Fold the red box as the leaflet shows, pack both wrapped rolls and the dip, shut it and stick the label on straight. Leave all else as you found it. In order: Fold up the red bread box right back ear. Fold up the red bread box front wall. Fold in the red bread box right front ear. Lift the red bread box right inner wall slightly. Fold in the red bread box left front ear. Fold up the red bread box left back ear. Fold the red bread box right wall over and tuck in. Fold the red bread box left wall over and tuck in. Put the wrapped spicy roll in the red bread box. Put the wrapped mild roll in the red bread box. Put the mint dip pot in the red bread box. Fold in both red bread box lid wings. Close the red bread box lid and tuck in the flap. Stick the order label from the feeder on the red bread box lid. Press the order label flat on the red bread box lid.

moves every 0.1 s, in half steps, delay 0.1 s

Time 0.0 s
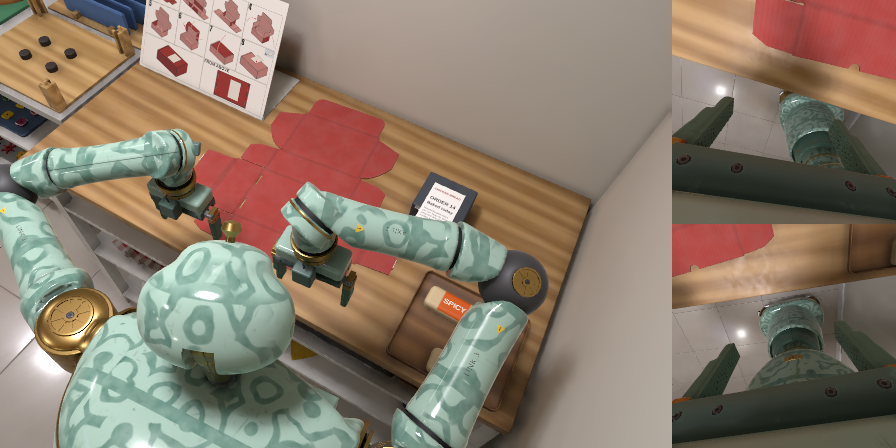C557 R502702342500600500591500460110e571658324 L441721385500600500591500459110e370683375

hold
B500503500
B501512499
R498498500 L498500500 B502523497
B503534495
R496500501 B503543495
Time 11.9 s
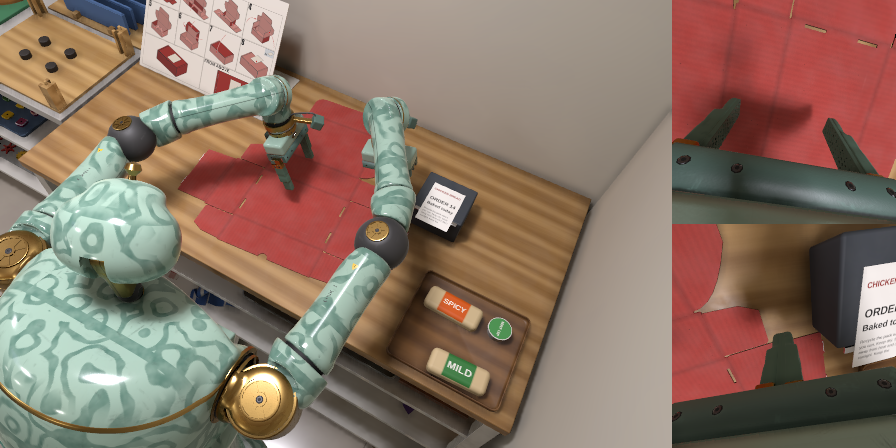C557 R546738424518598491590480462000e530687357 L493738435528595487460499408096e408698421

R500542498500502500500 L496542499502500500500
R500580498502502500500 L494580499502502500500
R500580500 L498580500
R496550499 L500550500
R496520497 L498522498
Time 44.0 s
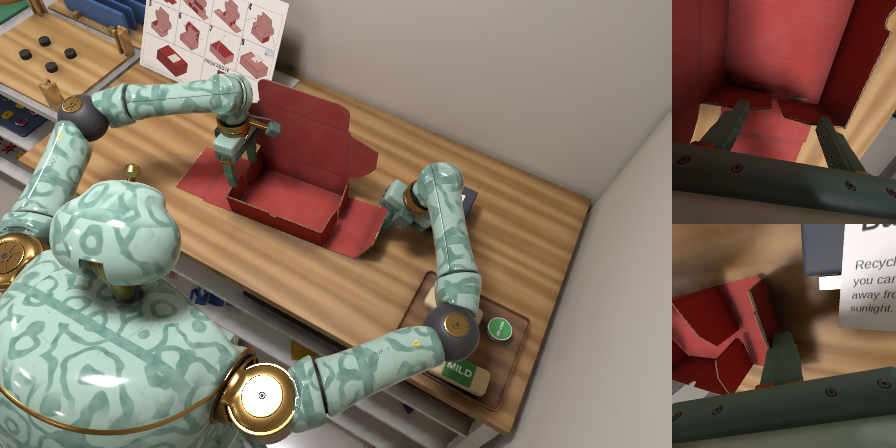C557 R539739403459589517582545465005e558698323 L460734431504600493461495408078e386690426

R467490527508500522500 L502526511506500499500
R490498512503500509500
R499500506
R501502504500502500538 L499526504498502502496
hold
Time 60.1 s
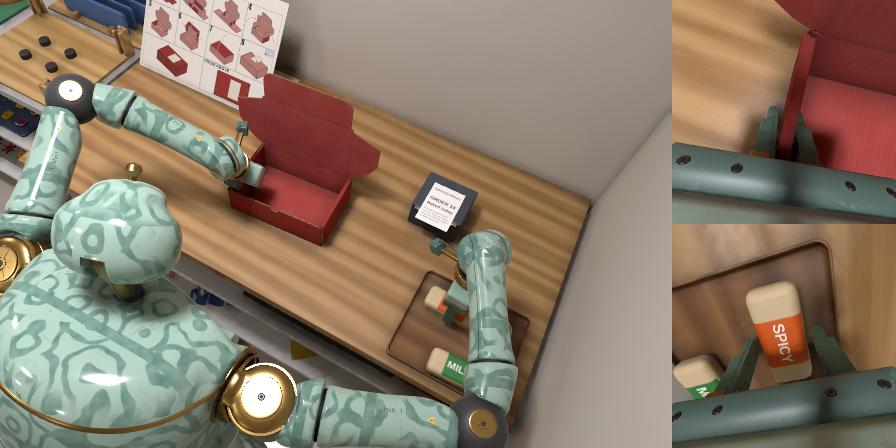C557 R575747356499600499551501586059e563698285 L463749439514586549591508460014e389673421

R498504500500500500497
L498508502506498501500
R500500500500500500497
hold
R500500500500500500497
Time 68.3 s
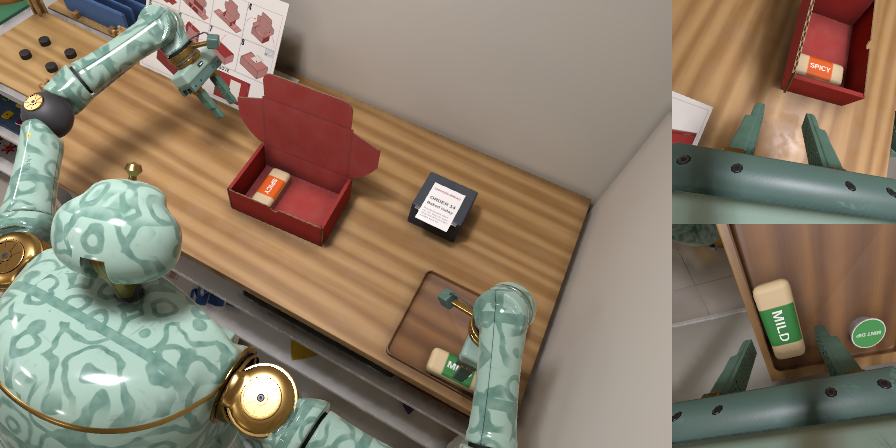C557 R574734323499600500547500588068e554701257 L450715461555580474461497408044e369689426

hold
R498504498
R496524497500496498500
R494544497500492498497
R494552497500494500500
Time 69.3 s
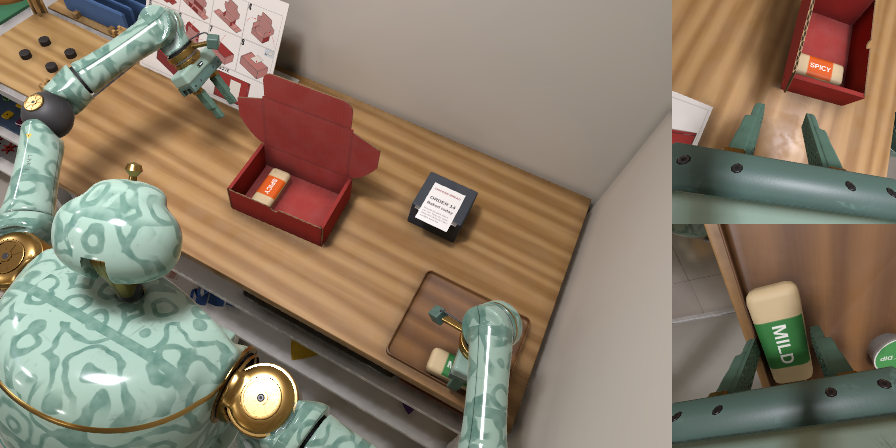C557 R573748322500600500544500590059e552703254 L450716462555580474461497408044e369689426

hold
R500498500500500500497
hold
R500500500500500500497
hold
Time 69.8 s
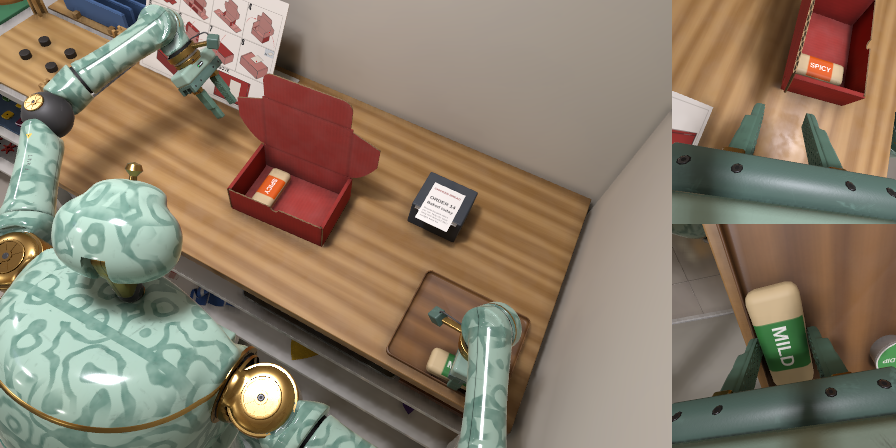C557 R573748322500600500544500590053e552703254 L450716462555580474461497408044e369689426

R498500500500500500497
hold
R498490500
R498448500500500500497
R495404507500502500500
R475400536500508500500
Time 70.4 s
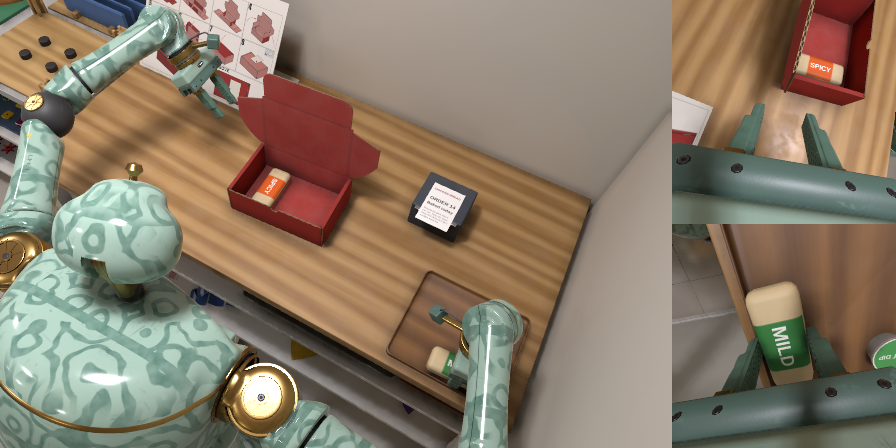C557 R573744322500600500544500590051e553702254 L450716462555580474461497408044e369689426

R456424569500516500500
R442456591500532500500
R436478603500546500500e534480595
R431488604500554500500e526474598
R431490604500556500500e518470605
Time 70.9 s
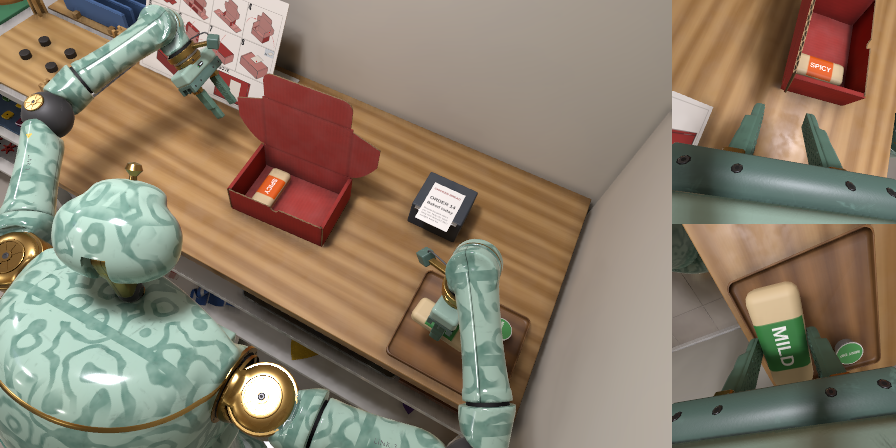C557 R561727340500600500562500578051e561698273 L450716462555580474461497408044e369689426

R431492604500554500500e510468605
R433490606502554500500e501468610
R433488606502554500500
R431490604502554500500
R431490606502556498500
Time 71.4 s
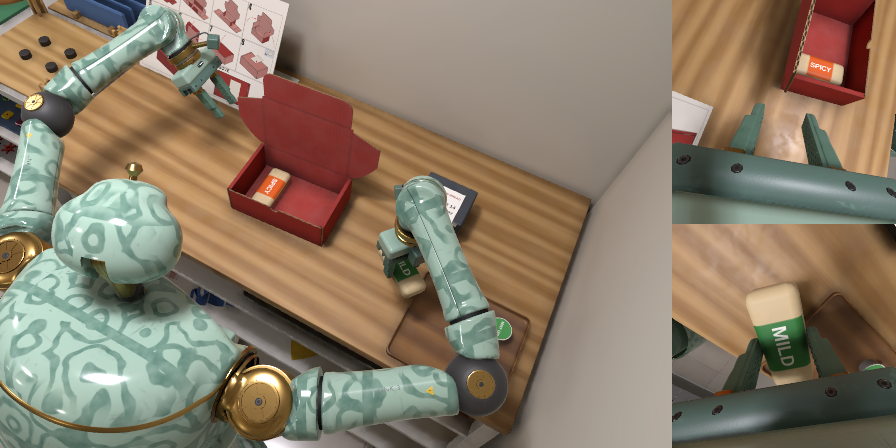C557 R543725368500600499592501538051e562689302 L450716462555580474461497408044e369689426

R431490606502556500500
R433490606502554500500
R431490604502554500500
R422494598502554498500
R413498591504552499500
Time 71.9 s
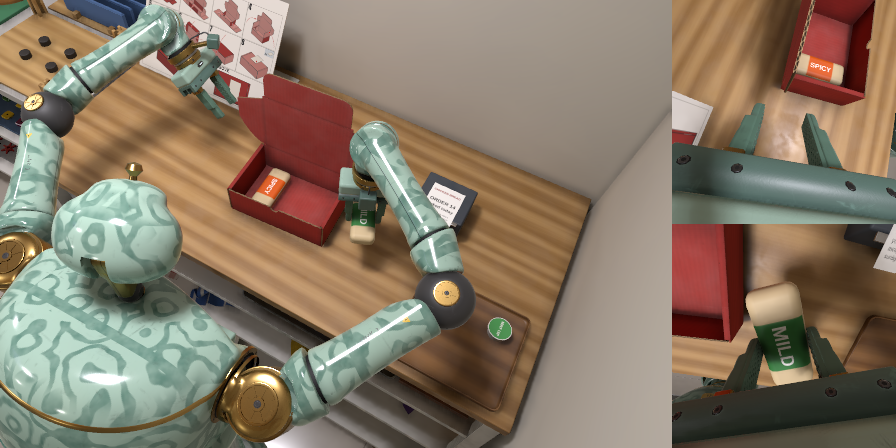C557 R525723396500600498599500489051e551679331 L450716462555580474461497408044e369689426

R407506581504540499500
R400510572502526500500
R397512567502512500500
R402512562
R439508538
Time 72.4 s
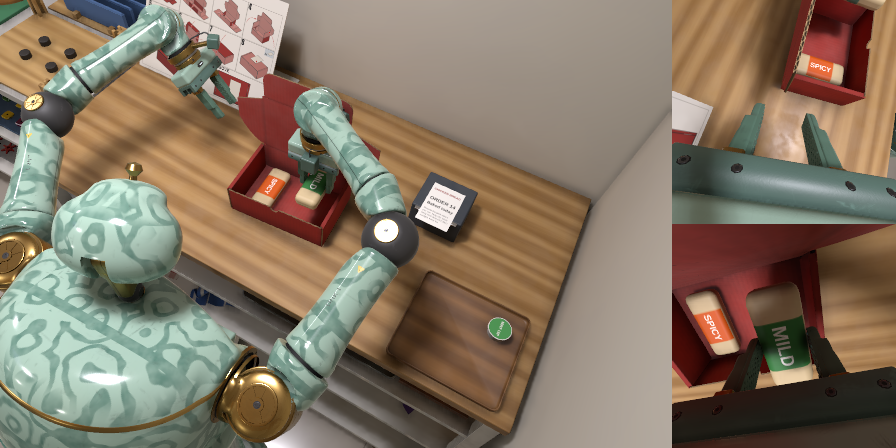C557 R499725418500600498591499459051e529675353 L450716462555580474461497408044e369689426

R479502515
hold
hold
hold
hold
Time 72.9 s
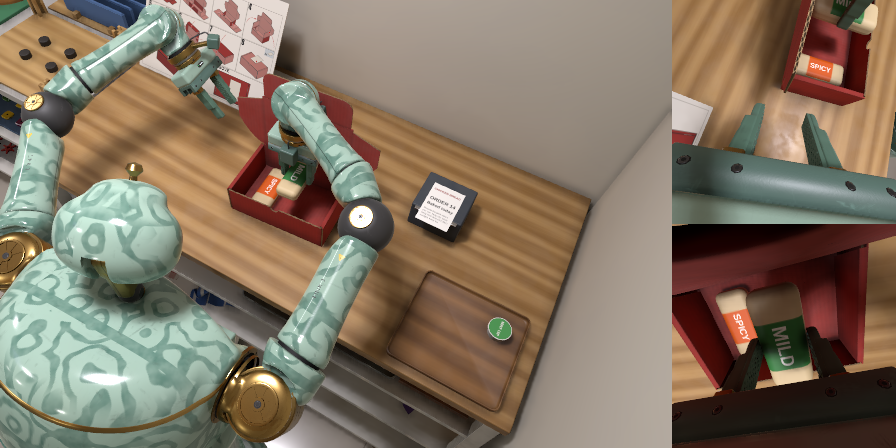C557 R491726423500600499591500459051e522676358 L450715461555580474461497408044e369689426

R501496496
hold
hold
hold
R500540500
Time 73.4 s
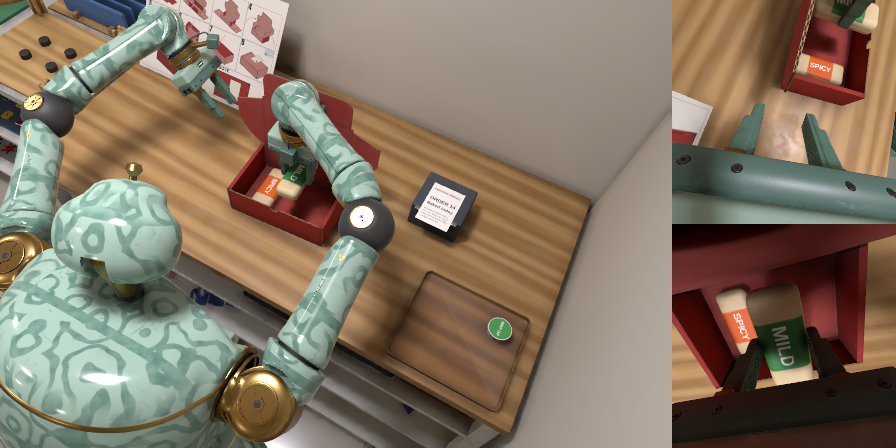C557 R491726423500600500591500459051e523676358 L450716462555580474461497408044e369689426

R500580500
R500592498
R500578498
R498556498
R498536498502500500511
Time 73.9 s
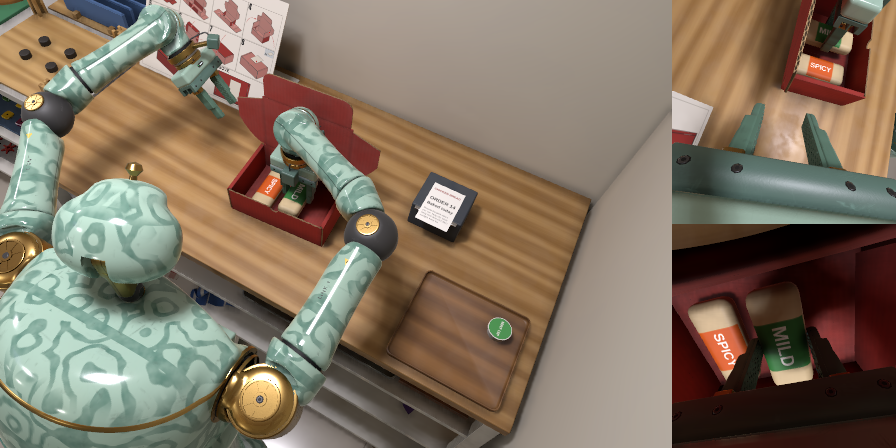C557 R491745423500600499591500459051e526686360 L450716462555580474461497408044e369689426

R500516498
R500502498500500500500
hold
R498490500
R500446500
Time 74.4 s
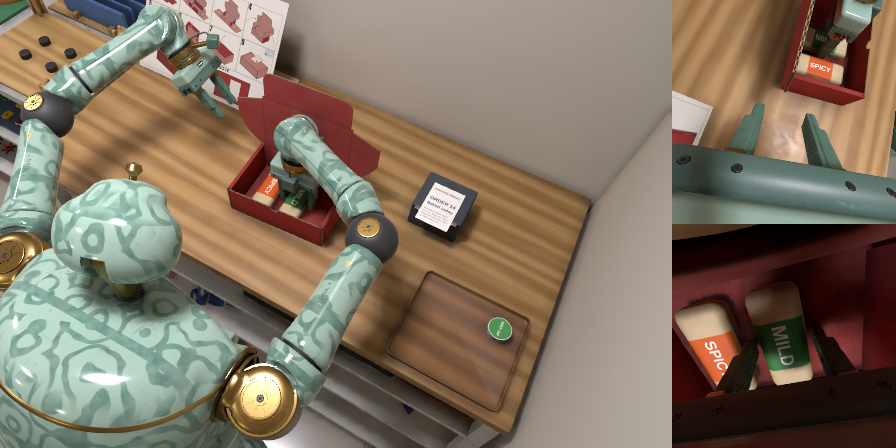C557 R491748423500600500591500459062e526689360 L450716462555580474461497408044e369689426

R502398498
R512378488
R528390476
R560430456500498500500
R587470434500494500506
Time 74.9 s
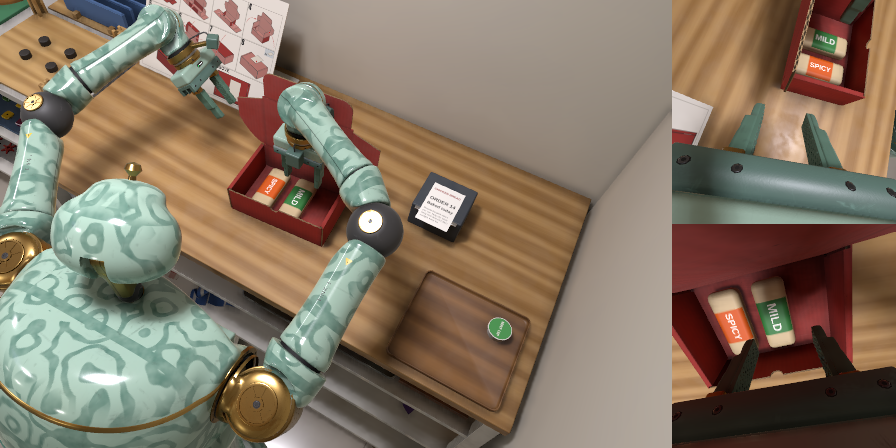C557 R496723419500600500591500459062e526676356 L450716462555580474461497408044e369689426

R601492422498492500500
R603498420498490500500
R601500422498488500500
R603502422498488500500e566526414
R603502420498490500500
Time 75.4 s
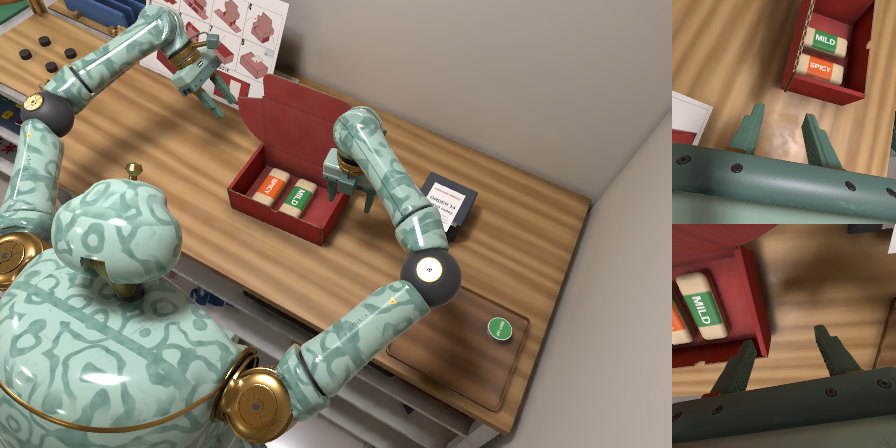C557 R522721400500600500594500467068e547676335 L450716462555580474461497408044e369689426

R603502420498490500500
R603498422498488500500
R601500422498488500500
R601502420498490500500
R603502420498490498500
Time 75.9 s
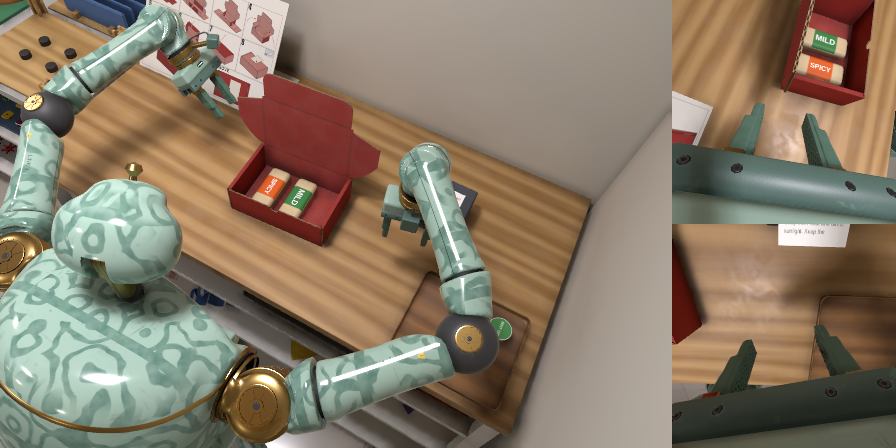C557 R550721379499600500597501477068e559682312 L450716462555580474461497408044e369689426

R603500422500488498500
R603500422500488500500
R603500422498490500500
R603502420498490498500
R603502420498490498500
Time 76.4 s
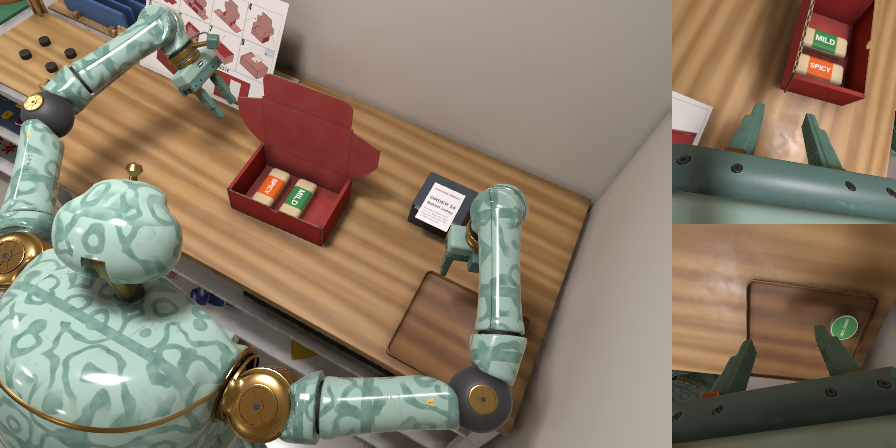C557 R577721359499600501599501487068e562688293 L450716461555580474461497408044e369689426

R598510424498490500500
R575544442
R549574462
R526558478
R510520492
